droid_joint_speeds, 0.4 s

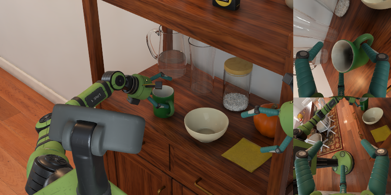R joints 96 37 -60 74 -48 90 -48, 494 -71 333, -14 81 -57, 98 18 1, 102. L joints 58 56 -44 60 -92 43 -57, 700 453 85, 82 -20 -54, -47 -78 -42, 102. Torso joints 629. Camera -323 -576 1080, 55 61 -57, 72 -69 -4

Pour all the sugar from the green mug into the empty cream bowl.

[0.00, 0.00, 0.00, 0.00, 0.00, 0.00, 0.00, 0.00, 0.06, -0.21, 0.00, -0.33, 0.02, -0.04, -0.20, 0.00, 0.000]
